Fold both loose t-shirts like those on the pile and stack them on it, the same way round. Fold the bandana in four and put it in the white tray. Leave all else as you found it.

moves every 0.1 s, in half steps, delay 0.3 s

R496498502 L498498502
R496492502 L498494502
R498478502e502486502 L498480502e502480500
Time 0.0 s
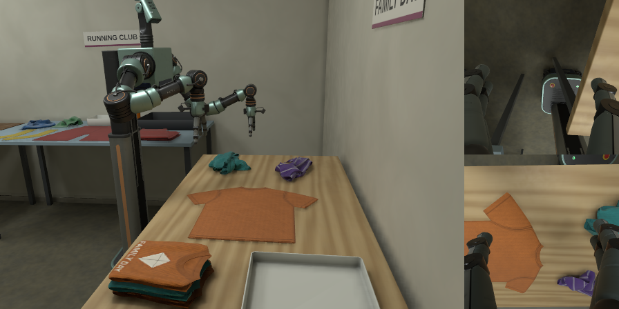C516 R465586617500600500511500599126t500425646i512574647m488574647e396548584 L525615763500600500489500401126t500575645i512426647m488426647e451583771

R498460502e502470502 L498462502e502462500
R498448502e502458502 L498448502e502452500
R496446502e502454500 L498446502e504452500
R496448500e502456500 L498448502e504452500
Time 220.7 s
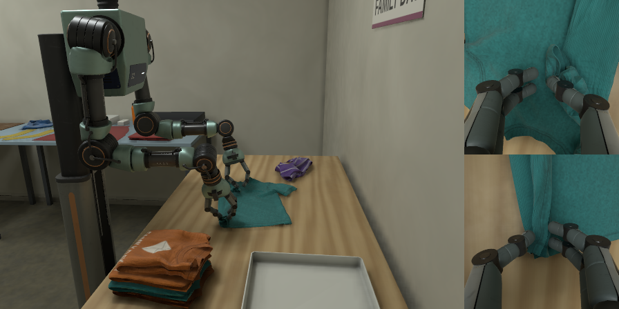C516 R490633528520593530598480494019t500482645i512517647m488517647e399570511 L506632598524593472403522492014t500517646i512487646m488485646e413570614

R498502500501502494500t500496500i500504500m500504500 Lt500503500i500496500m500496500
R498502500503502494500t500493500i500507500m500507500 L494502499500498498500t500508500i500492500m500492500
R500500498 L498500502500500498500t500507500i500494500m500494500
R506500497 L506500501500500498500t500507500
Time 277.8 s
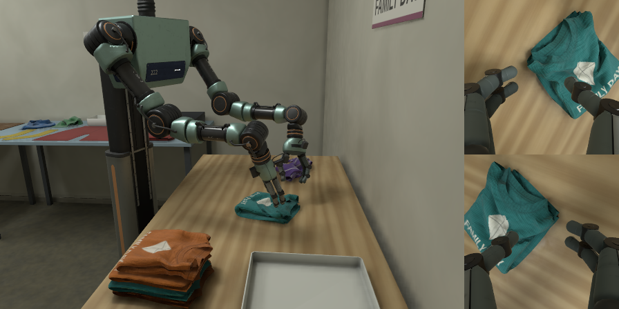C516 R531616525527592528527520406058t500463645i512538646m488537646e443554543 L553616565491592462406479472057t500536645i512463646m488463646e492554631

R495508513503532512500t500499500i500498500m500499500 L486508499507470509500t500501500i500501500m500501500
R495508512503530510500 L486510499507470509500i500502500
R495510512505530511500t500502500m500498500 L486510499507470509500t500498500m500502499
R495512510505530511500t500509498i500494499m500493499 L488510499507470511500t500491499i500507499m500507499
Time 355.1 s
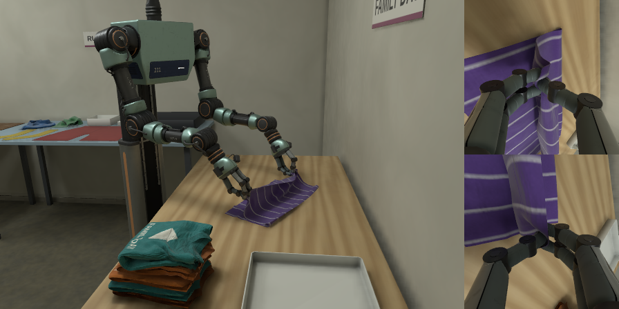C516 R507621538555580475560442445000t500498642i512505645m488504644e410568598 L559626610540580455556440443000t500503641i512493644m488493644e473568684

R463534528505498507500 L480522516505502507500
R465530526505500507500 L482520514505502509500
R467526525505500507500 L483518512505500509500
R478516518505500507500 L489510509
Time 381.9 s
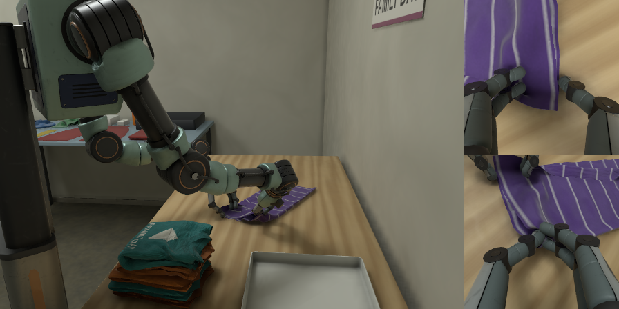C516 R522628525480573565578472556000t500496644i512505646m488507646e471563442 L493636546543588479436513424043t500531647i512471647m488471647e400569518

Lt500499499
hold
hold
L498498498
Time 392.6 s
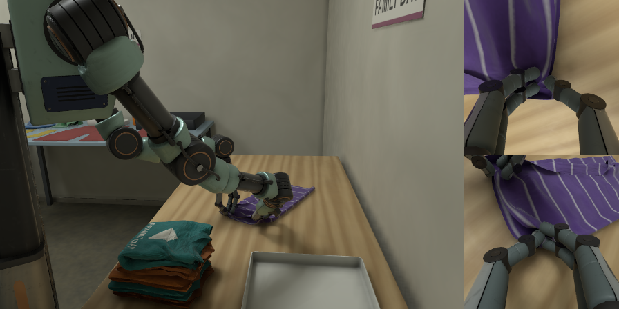C516 R522632525486568572582467546000t500496644i512505646m488507646e474556439 L493636544506600498437502422006t500513646i512489647m488489647e418565513

L500496498t500504500i500496500m500496500
L502494498m500496500
L504494498t500505500i500495500m500495500
L504494498
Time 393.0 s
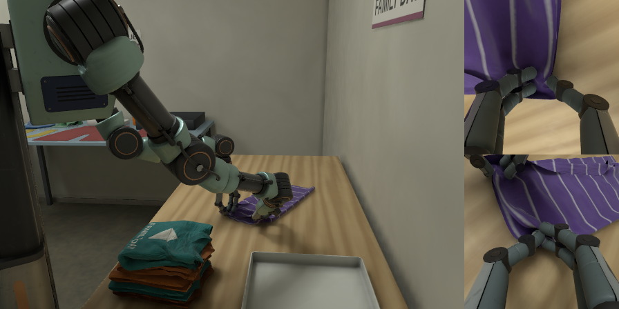C516 R522632525486568572582467546000t500496644i512505646m488507646e474556439 L493636544506600498437502422014t500516646i512485647m488485646e418564513

L506494499t500506500i500494500m500495500
L506494497t500503500i500497500
L508494497t500505500i500494500m500494500
L506494499i500497500m500496500
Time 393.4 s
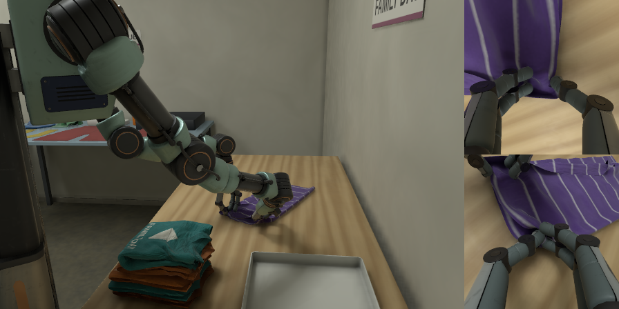C516 R522632525486568572582467546000t500496644i512505646m488507646e474556439 L494635544506600498437502422024t500521646i512480647m488480646e419564513

L506496501t500506500i500494500m500494500
L504498500t500503500i500497500m500497500
L504500500t500506500i500494500m500494500
L502500500t500503500i500496500m500497500
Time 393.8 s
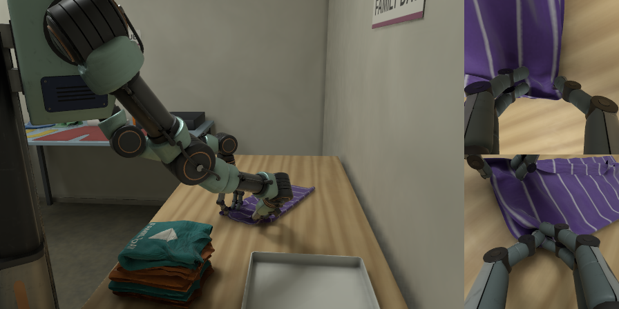C516 R522632525486568572582467546000t500496644i512505646m488507646e474556439 L496634544506600498437502422034t500526646i512475647m488475646e420563513

L502502502t500506500i500494500m500494500
L504502502t500503500i500497500m500497500
L504502502t500506500i500494500m500494500
L502502502t500503500i500497500m500496500
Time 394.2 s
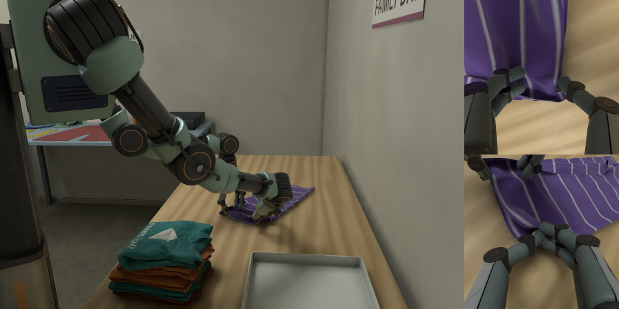C516 R522632525486568572582467546000t500496644i512505646m488507646e474556439 L497635544506600498437502422045t500531646i512470647m488470647e422563514

L500502502t500506500i500493500m500493500
L500502502i500495500
L495500506
L489500507
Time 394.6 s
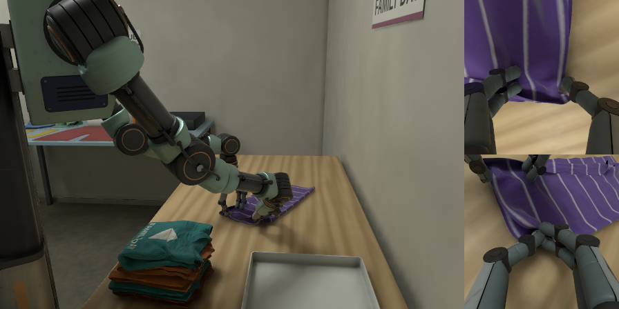C516 R522632525486568572582467546000t500496644i512505646m488507646e474556439 L498635545506600498437502422054t500536646i512465647m488465647e423562515

L483502510
L481502510
L487500509
hold
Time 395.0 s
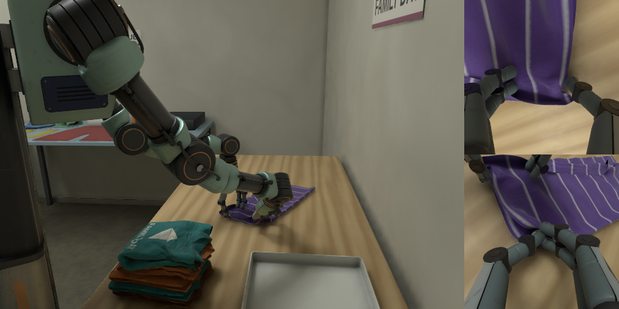C516 R522632525486568572582467546000t500496644i512505646m488507646e474556439 L498636546506600498437502422063t500540646i512460647m488460647e422562515

hold
hold
hold
hold
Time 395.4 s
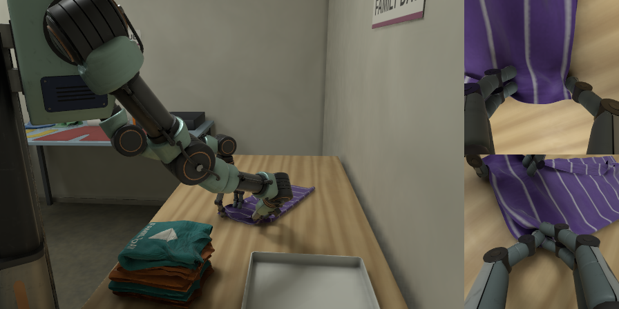C516 R522632525486568572582467546000t500496644i512505646m488507646e474556439 L495637548506600498437502422063t500540646i512460647m488460647e420563516

L498498496
hold
L498498498
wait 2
L498502500
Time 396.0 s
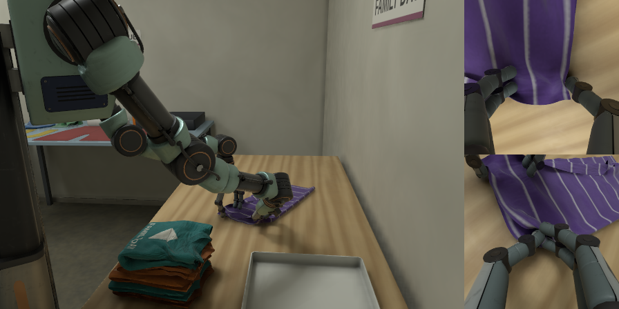C516 R522632525486568572582467546000t500496644i512505646m488507646e474556439 L495637547506600498437502422063t500540646i512460647m488460647e420563516

L498508500
hold
hold
L500502500t500494499i500504500m500504500
L502502502t500487498i500509499m500509499
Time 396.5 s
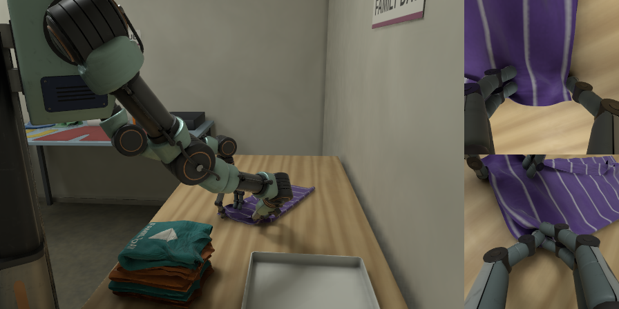C516 R522632525486568572582467546000t500496644i512505646m488507646e474556439 L495637548506600498437502422064t500541646i512460647m488460646e420563516

L502502502t500478496i500516498m500516498
L502502502t500473493i500521496m500522496
L502502502i500518497m500519497
L502500502t500490497i500511498m500512498
L502498502502500498500t500502502i500501501m500502501
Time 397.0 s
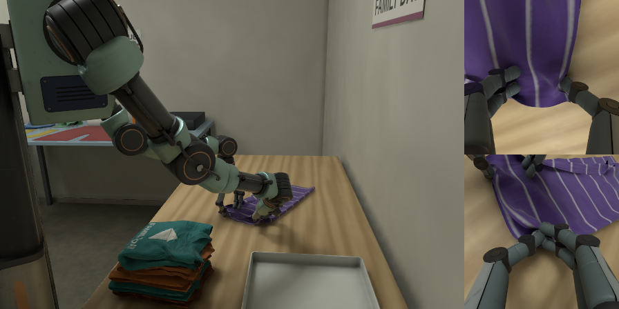C516 R522632525486568572582467546000t500496644i512505646m488507646e474556439 L496638548506600498437502422046t500530644i512468646m488466646e421563517

L500498504t500512505i500493502m500494502
L500498502t500517506i500488503m500489503
L502498504t500512504i500492502m500490503
L502500502t500509503m500493503
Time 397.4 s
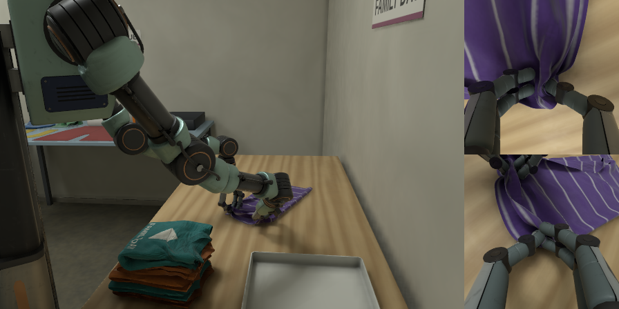C516 R522632525486568572582467546000t500496644i512505646m488507646e474556439 L497638549506600498437503422011t500512639i512484643m488483643e422562518

L502502502t500504502m500498501
L500502502t500497500i500504500m500504500
L500504504t500489497i500509498m500509498
L502504504502500498500t500480493i500516496m500516495
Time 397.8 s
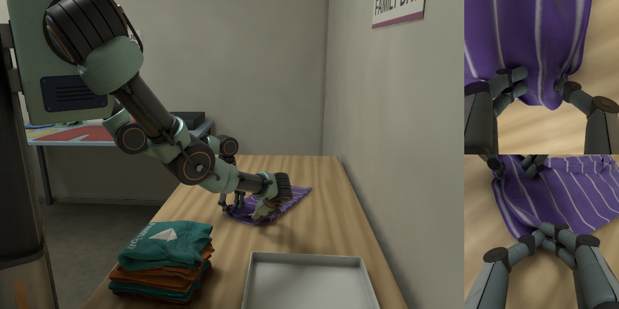C516 R522632525486568572582467546000t500496644i512505646m488507646e474556439 L497637550507600499437504422033t500524644i512474646m488474646e422562518

L502502504t500477491i500518494m500519494
L502500502t500482493i500515495m500516495
L502498502i500510497
L502496502502500498500t500497501i500505500m500505500
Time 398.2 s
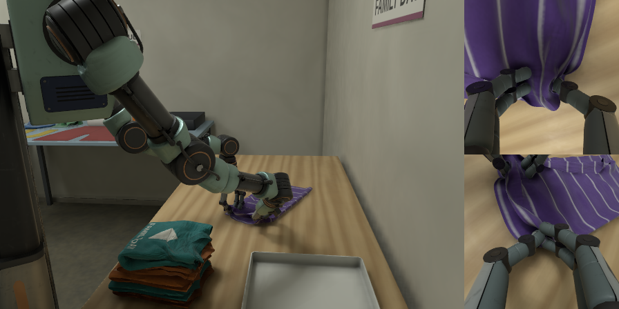C516 R522632525486568572582467546000t500496644i512505646m488507646e474556439 L498638551507600499437503422023t500519643i512479645m488479646e423562519

L502496504t500499501i500504500m500504500
L502498504
L502498504502500498500t500496499i500506498m500506498
L502498502t500495499
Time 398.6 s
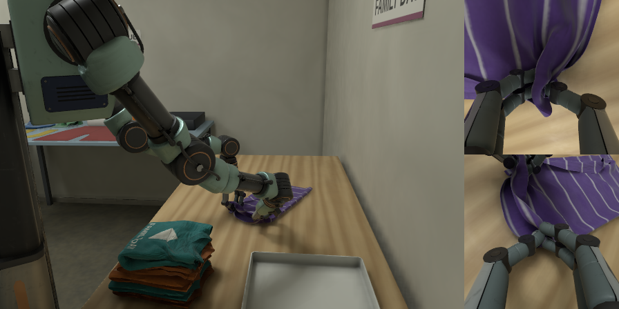C516 R522632525486568572582467546000t500496644i512505646m488507646e474556439 L499638551508600500437505422000t500504638i512491642m488491642e423561519

L502498502t500493497i500508497m500508497
L502498502t500488494i500512495m500512495
L502498504t500488494i500513495m500513495
Li500512495m500512495
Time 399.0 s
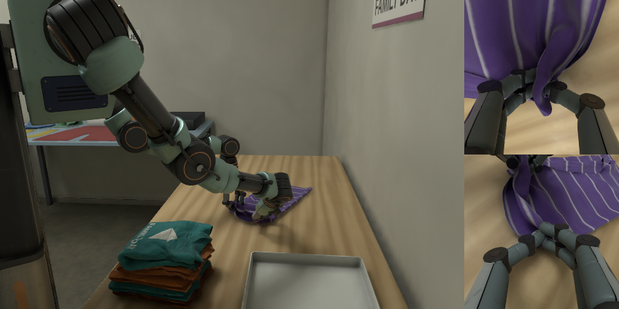C516 R522632525486568572582467546000t500496644i512505646m488507646e474556439 L499638552509600501437506422000t500504640i512492643m488492644e423561519

hold
Lt500489495i500511495m500511495
Lt500487493i500513494m500513494
Lt500486493
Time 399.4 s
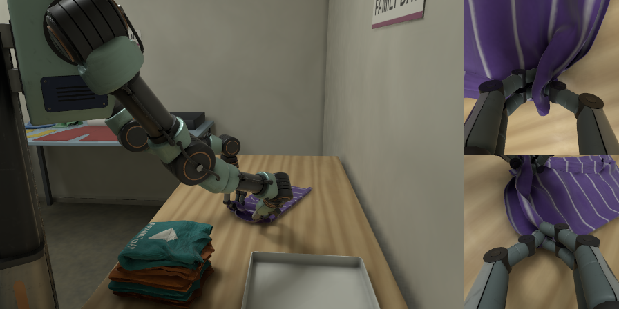C516 R522632525486568572582467546000t500496644i512505646m488507646e474556439 L500638553509600501437506422000t500504640i512492644m488493644e424561520

L500500502i500514494m500514494
L504502504
L503502506t500486492
Lt500485492i500515493m500514493
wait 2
R498494500 L498494500
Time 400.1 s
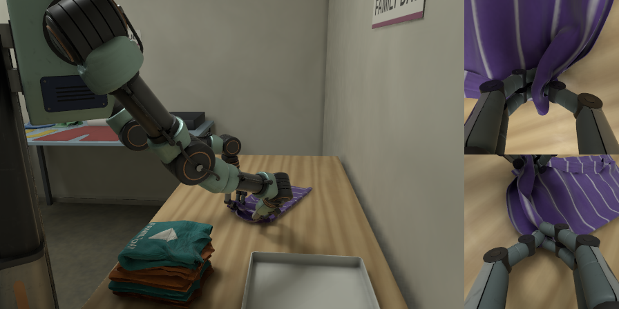C516 R522632525486568572582467546000t500496644i512505646m488507646e474556439 L501638554509600501437507423000t500503641i512493645m488493645e425560521

R498492500 L498488500m500515493
R498488500 L498482498
R498484498 L498476498500500498500
R498482496502502500500 L498474496501502490500t500485491
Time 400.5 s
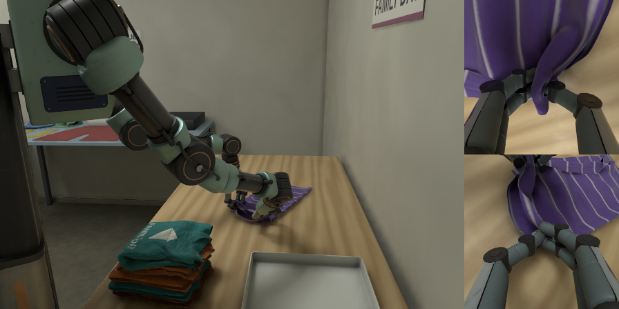C516 R522632525486568572582467546000t500496644i512505646m488507646e474556439 L501637554509600501437506422000t500503641i512492645m488493645e425560521

R498480496502502502500 L498472496500502482500
R501474494504504502500 L498470496500502478500
R505468494504504502500 L500466496501504476500
R507466493504504504500 L503464492501504476500
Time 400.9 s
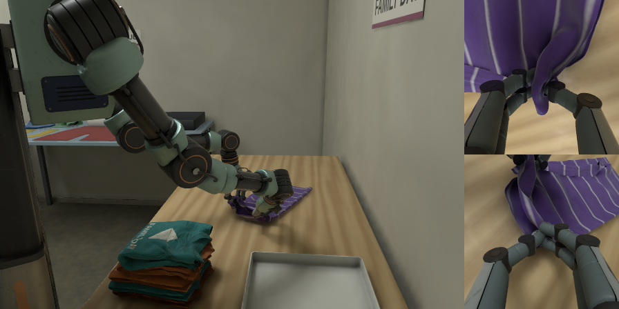C516 R522630525486567573583467546000t500496644i512505646m488507646e472557438 L501634554511599502437508423000t500503641i512492645m488493645e423561520

R509460491 L507462491500504478500
R509458489502502502500 L509460489502504478500
R511458489504504502500 L507462489502504478500
R507470493 L503474492500502486500
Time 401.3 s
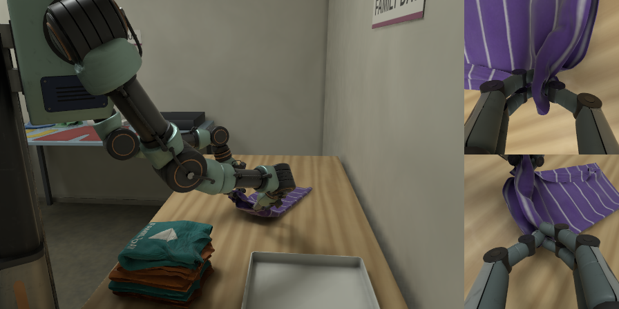C516 R523624524487565574585468543000t500496644i512505646m488507646e470559437 L502627553528596501437519424000t500503641i512493645m488493645e414566517

hold
hold
hold
hold
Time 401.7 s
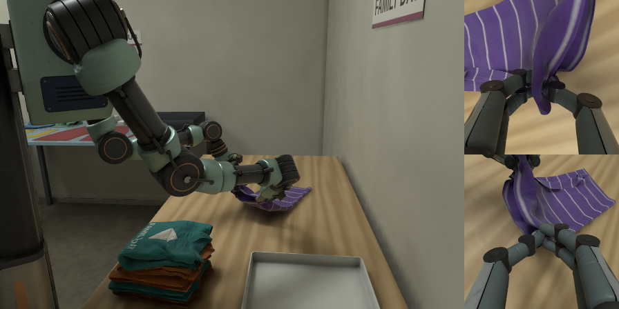C516 R525616523487564576586469540000t500496644i512505646m488507646e469560435 L504620551541591501439528426000t500503641i512493645m488493645e409568514

L498498498
R498496498
R501482494502496500500 L503484494500504496500
R505460488506492503500 L507464491501508492500
R510444485508494501500 L511450487501512490500
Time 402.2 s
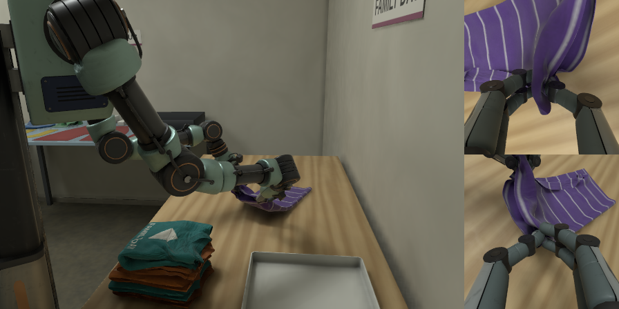C516 R526616523487564576586469540000t500496644i512505646m488507646e469560435 L504620552541591501439528426000t500503641i512493645m488493645e409568514

R508440485504496498500 L512448485501512490500i500515493
R506438485503498494500 L512446485501512490500
R506440485501500494500 L511446487501512490500
R506440485501500494500 L511444487501514488500t500484491
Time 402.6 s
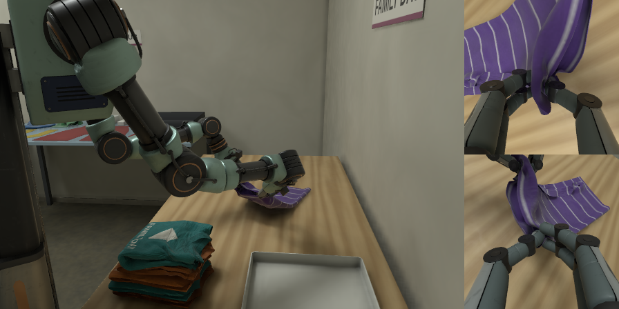C516 R527610521484561577585468542000t500496644i512505646m488507646e470561433 L505614550545589499437531429000t500503641i512493645m488493645e409568513

R507440487501500494500 L511446487501512488500
R507440487501502492500 L511446487501512490500
R508438485501502492500 L513446487501512490500
R506438485501502492500 L511444487501512490500i500516493
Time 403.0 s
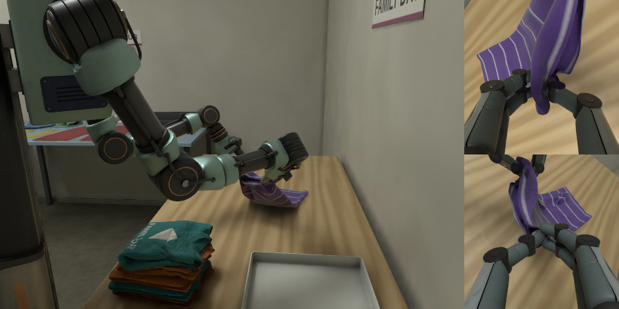C516 R528597518486561578583465543000t500496644i512505646m488507646e468562432 L508603547551586496433537435000t500503642i512493645m488493645e409567513

R506438485501502492500 L509444487501512488500
R505438487499502492500 L509444487501514488500
R505438487499502490500 L509444487501514490500m500516492
R505438487499504490500 L509444489501512490500
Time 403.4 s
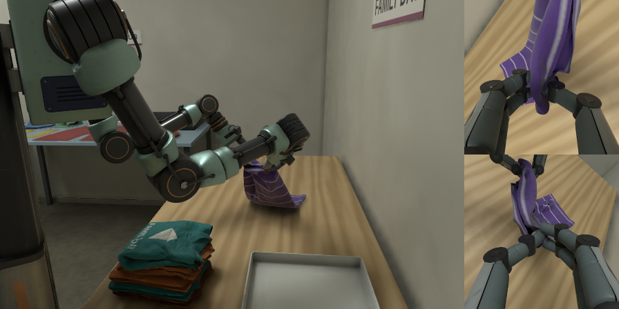C516 R530587516490562578582460542000t500496644i512505646m488507646e467562431 L511593545556583493431541441000t500503642i512493645m488493645e411567513

R506436485499504490500 L509442487499510490500
R504438484499504490500 L507444487499508490500
R503438486501504490500 L509440487499508490500
R505436487499504490500 L509440487499508490500
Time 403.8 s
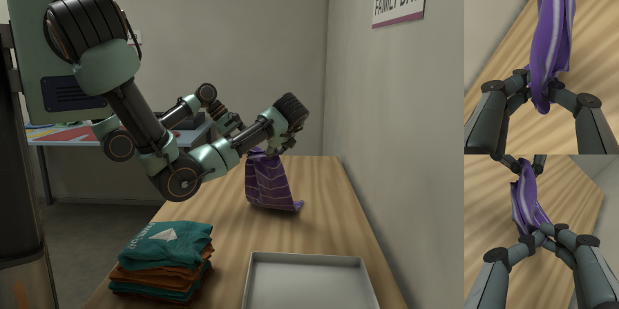C516 R532572513497563578580455540000t500496644i512505646m488507646e468562431 L514580542562578487429548448000t500503642i512493645m488493645e414566514

R505436487499504490500 L509442487497508492500
R504434484499504490500 L509440487497508492500
R504436484499504490500 L507440487499508490500
R504434484501504490500 L507438487499508490500
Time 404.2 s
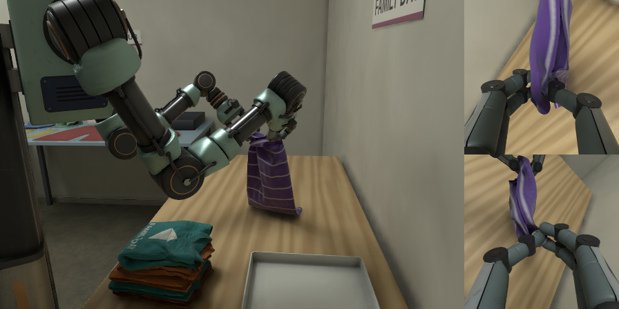C516 R534560510504563578577449538000t500496644i512505646m488507646e469561433 L516569540566573483430553452000t500503642i512493645m488493645e417565515

R504436484501502492500 L507438487499508490500
R504434484501502492500 L507436487499508490500
R505436487501502492500 L507438487499508490500
R503436486501502492500 L507440487499508490500
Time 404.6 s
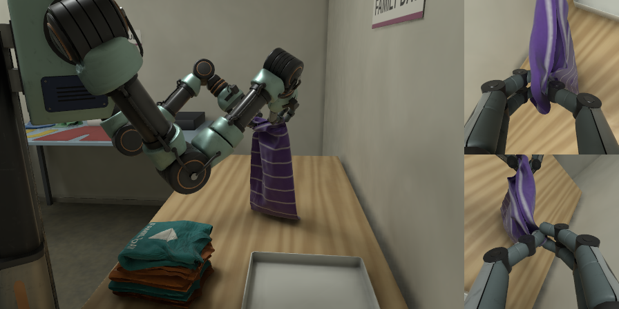C516 R535547507511563577575444536000t500495644i512505646m488507646e472559435 L518557537570568478431557456000t500503642i512493645m488493645e421563517

R503434486501502490500 L507440487499508490500
R501454488 L503456490499506494500
R499478494 L501476494
R498494498 L498494498
